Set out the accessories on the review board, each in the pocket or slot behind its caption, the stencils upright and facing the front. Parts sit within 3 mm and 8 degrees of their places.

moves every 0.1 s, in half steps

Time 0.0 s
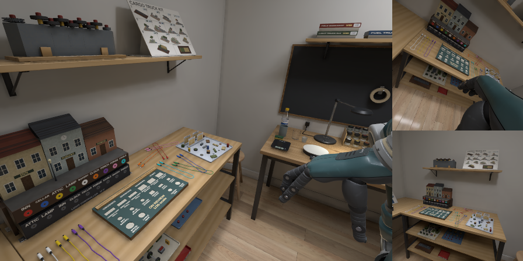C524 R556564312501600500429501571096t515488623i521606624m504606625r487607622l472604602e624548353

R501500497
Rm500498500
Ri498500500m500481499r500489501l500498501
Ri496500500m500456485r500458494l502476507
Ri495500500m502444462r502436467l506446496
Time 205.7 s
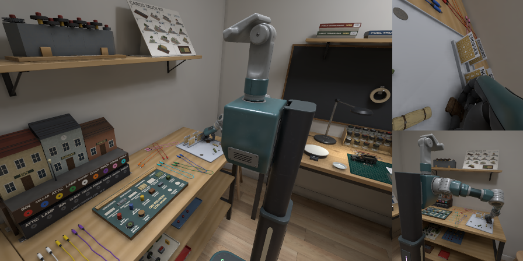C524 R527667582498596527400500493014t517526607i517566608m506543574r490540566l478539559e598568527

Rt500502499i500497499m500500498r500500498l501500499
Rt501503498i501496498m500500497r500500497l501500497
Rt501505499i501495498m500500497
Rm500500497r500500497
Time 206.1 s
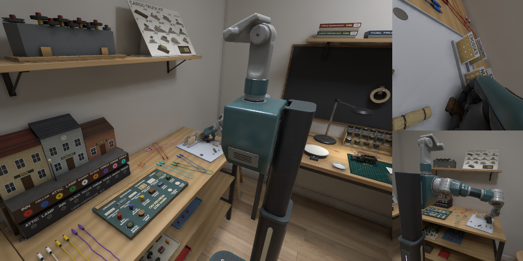C524 R527667582498596527400500493013t517526607i518566608m506543572r490540564l479540557e598568527

Rm500500497r500500497l500500498
Rt500504498m500500497l500500498
Rm500500497r500500497l500500498
R499494498m500500497r500500497l500501498
R499488498
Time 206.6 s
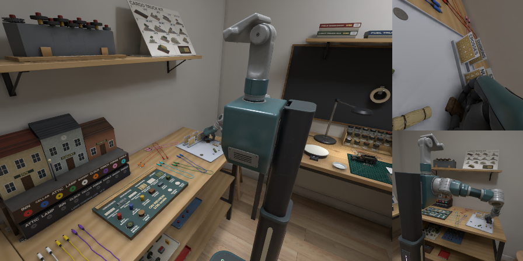C524 R527667582498596527400500493013t517527607i518566608m506543567r490540560l479540554e598568527

R499478498m500500497r500501498l500501498
R500468496
R500466496
R501474497m500501499r499501499l500501499
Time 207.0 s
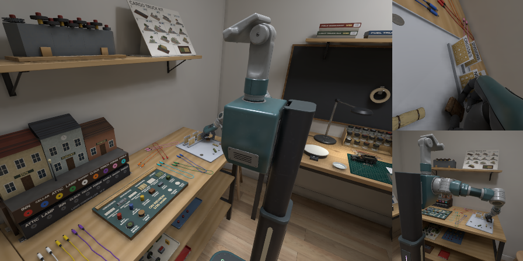C524 R527662582498596527400500493013t517527607i518566608m506543565r490541558l478541552e601566527

R499486496
hold
Rr500502499
hold
hold
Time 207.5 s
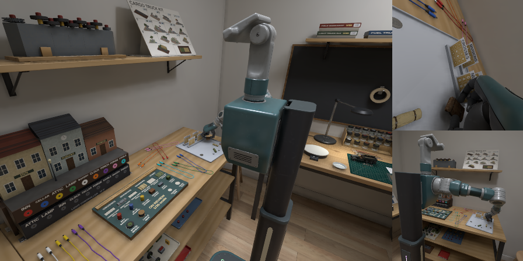C524 R527660582498596527400500493014t517527607i518566608m506544564r490543557l478542552e601565527

R500488496
R496478489
R483474470500504500500
R468478448500506500500
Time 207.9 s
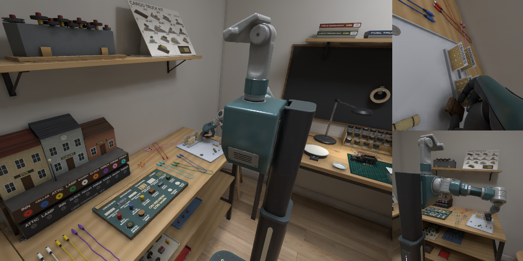C524 R525657579499596527400500494014t518527607i518566608m506544564r490543557l478542552e603564526

R458486432499510498500
R453492426499510498500
R453494424498510501500
R453496424498510501500
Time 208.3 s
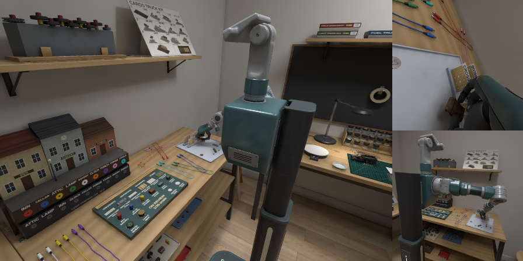C524 R516656565501596526400501501014t518527607i518566608m506544564r490543557l478542552e603562526

R456496427500512500500
R451498420500512500500
R446498411500512500500
R438496401500514500500
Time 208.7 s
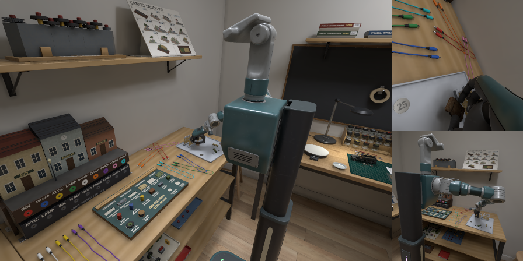C524 R506655549503596526400501509014t518527607i518566608m506544564r490543557l478542552e599563527

R435496398500516500500
R435496398501516502500
R435496398501514502500
R437496398500514500500
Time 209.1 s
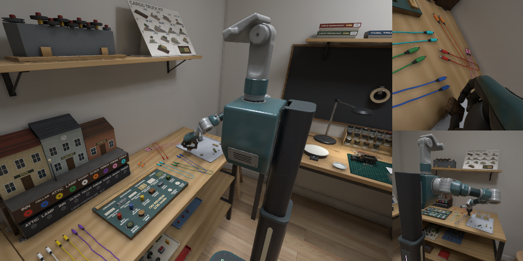C524 R492655529505597526402500519014t518527607i518566608m506544564r490543557l478542552e589569530

R435498398498514501500e417534505
R435498398500516500500e406536500
R437498398500516500500e400536494
R437496398500514500500e394538486
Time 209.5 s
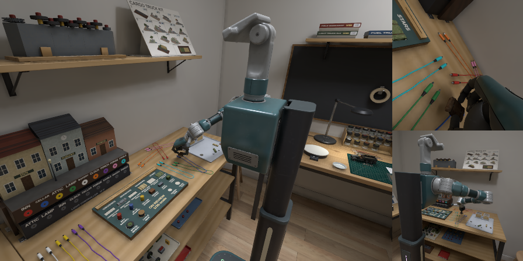C524 R479655509507597524405500530014t518527607i518566608m506544564r490543557l478542552e570577530

R437496400500514500500e394540477
R437496400502514499500e390540468
R437498398502514499500e389540458
R437496398502514499500e390536449
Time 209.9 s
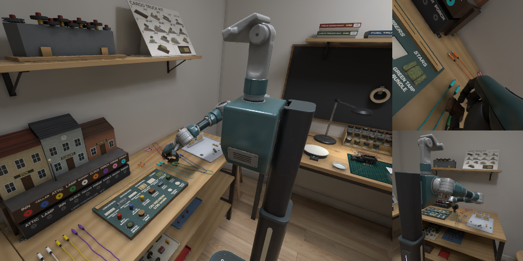C524 R466654489510597523408500539014t518527607i518566608m506544564r490543557l478542552e548585524

R437498398500514500500e392534440
R437498400500514500500e398532431
R438498401500514500500e402526425
R442498406502514499500
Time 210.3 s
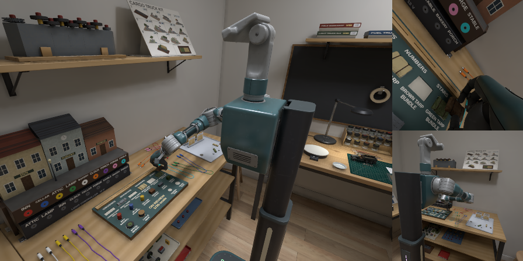C524 R454654469513597522412500548014t518527607i518566608m506544564r490543557l478542552e527591511

R448498417503512501500
R461506434503510501500
R473518457
R487526475500502500500
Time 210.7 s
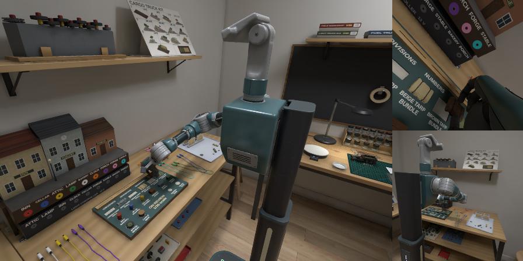C524 R446656457514596522415500553014t518527607i518566608m506544564r490543557l478542552e515595498

R496524489
R499516496
hold
hold
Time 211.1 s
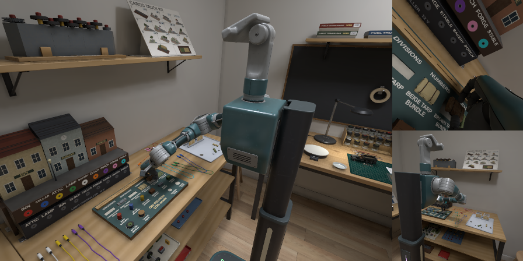C524 R446659457514597522415500553014t518527607i518566608m506544564r490543557l478542552e515597496

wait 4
Rt499504498
R502502499
hold
hold
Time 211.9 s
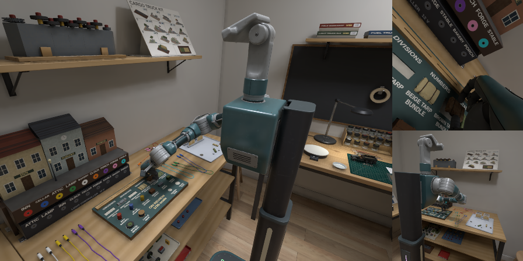C524 R446659457514597522415500553014t517527607i518566608m506544564r490543557l478542552e515597496

hold
R501504497500502500500
R501508497
R501512497500502500500
